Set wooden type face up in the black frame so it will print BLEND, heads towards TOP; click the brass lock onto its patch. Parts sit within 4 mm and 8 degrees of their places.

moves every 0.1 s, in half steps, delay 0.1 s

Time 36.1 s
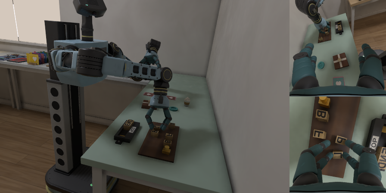C520 R520597423498593464400500505034t519475631i519525631m481519632r481480632e454531408 L509555508487556418409526532112t519566631i519434631m481434631r481566631e491582595

R498464499
R496456500
R477456497500504500500
R454458492500508500500
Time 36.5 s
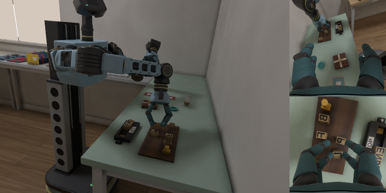C520 R520592423498593464400500505034t519475631i519525631m481519632r481480632e454530408 L509555508487556418409526532112t519566631i519434631m481434631r481566631e491582595

R423468487500512500500
R400476482500516500500
R387488481500518500500e423492450
R381498479499518502500
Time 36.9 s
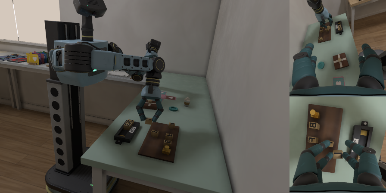C520 R508586420496593464401501512034t519475631i519525631m481519632r481480632e446527402 L509555508487556418409526532112t519566631i519434631m481434631r481566631e491582595

R385508480501518503500
R393518481501516503500
R421526488501514503500
R451530493
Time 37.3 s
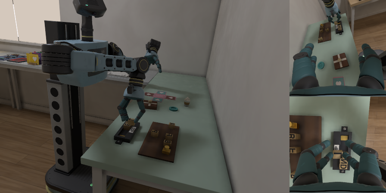C520 R489588417493593464402501522034t519475631i519525631m481519632r481480632e430529393 L508555508487556418409526532112t519566631i519434631m481434631r481566631e491582595

R475528497
R490520498499502502500
R496512500
hold
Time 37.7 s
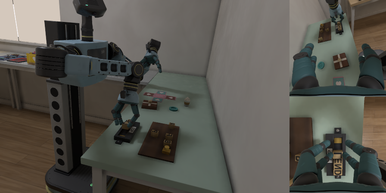C520 R486592416491593464403500524034t519475631i519525631m481519632r481480632e428530393 L509555508487556418409525532112t519566631i519434631m481434631r481566631e491582595

hold
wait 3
R498502499
R498506499
R497510501
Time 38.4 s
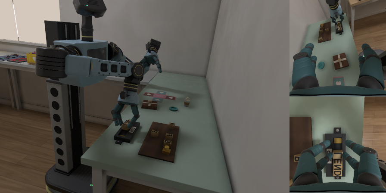C520 R486593416491593464403499524034t519475631i519525631m481519632r481480632e429530393 L509555508487556418409526532112t519566631i519434631m481434631r481566631e491582595

R499510504
R500510506
R500510504
R499510504
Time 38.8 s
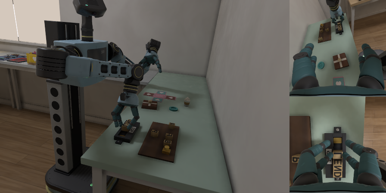C520 R486594417491593464403499524034t519475631i519525631m481519632r481480632e429531393 L509555508487556418409526532112t519566631i519434631m481434631r481566631e491582595

R499506502
hold
hold
hold
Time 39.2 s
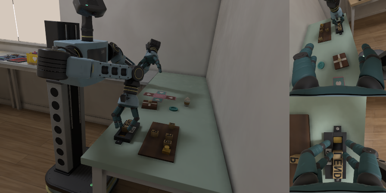C520 R486596417491593464403499524034t519475631i519525631m481519632r481480632e430531393 L509555508487556418409526532112t519566631i519434631m481434631r481566631e491582595

Rm500507500r500493500
Rm500511500r500489500
hold
Rm500506499r500494499
Rm500499499r500501499
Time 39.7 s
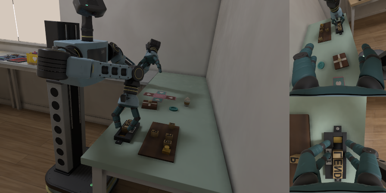C520 R486596417491593464403499524034t519475631i519525631m481529632r481471633e430531393 L509555508487556418409526532112t519566631i519434631m481434631r481566631e491582595

Rm500497499r500503499
Rm500497499r500503499
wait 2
R497486501m500499500r500501500
R500474500
R516464493
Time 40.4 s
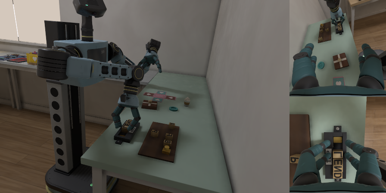C520 R486595417491593464403499524034t519475631i519525631m481526631r481474631e429531393 L509555508487556418409526532112t519566631i519434631m481434631r481566631e491582595

R535464482
R566470468497500501500e536484517
R591476454e554484526
R610484445496500499500e570486536
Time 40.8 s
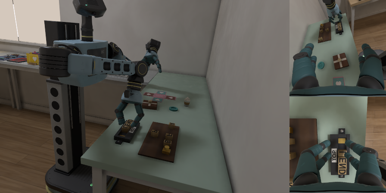C520 R491590414490593464403499524034t519475631i519525631m481526631r481474631e432529394 L508555508487556418409526532112t519566631i519434631m481434631r481566631e491582595

R618490441496500499500
R621496438
R621500440
R607506448497500497500
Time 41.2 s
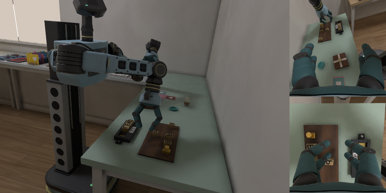C520 R512588404489592463403498524034t519475631i519525631m481525631r481474631e447528403 L509555508487556418409526532112t519566631i519434631m481434631r481566631e491582595

R588508457
R561510470495500496500
R538510481
R517508490
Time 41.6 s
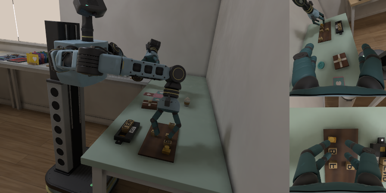C520 R527590397490592463403499525034t519475631i519525631m481525631r481474631e456531410 L509555508487556418409526532112t519566631i519434631m481434631r481566631e491582595

hold
R501502498
hold
hold
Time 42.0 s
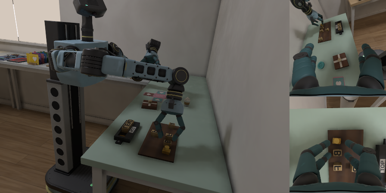C520 R528591396490592462403500525034t519475631i519525631m481525631r481474631e457532411 L508555508487556418409526532112t519566631i519434631m481434631r481566631e491582595

hold
R498506499500498500500
R500516500
R498524499
R498528499
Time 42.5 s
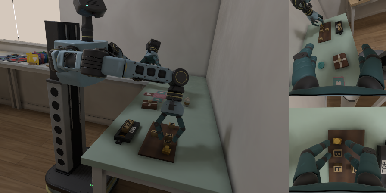C520 R528592396491592462403500524034t519475631i519525631m481525631r481474631e457532411 L509555508487556418409526532112t519566631i519434631m481434631r481566631e491582595

R497524501
R497518501
hold
hold
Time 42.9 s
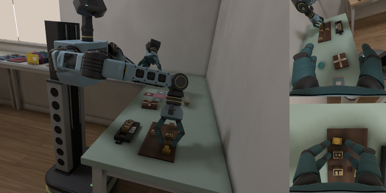C520 R528597396491592462403500524034t519475631i519525631m481525631r481474631e458534411 L509555508487556418409526532112t519566631i519434631m481434631r481566631e491582595

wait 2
Rm500491500r500509500
hold
Rm500493500
Rm500494500r500506500
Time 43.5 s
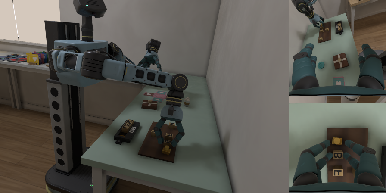C520 R528597396491592462403500524034t519475631i519525631m481521631r481479631e457534411 L509555508487556418409526532112t519566631i519434631m481434631r481566631e491582595

Rm500491499r500509499
Rm500488497r500512497
Rm500485496r500515495
Rm500484495r500516495
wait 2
R498490499
R496476500
R483462506
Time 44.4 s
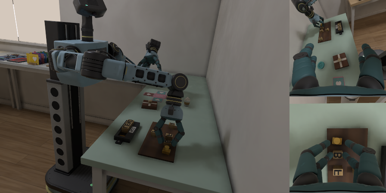C520 R528596396491592462403500524034t519475631i519525631m481519632r481480632e457534411 L509555508487556418409526532112t519566631i519434631m481434631r481566631e491582595

R467456513
R442458522
R422464527
R408474532
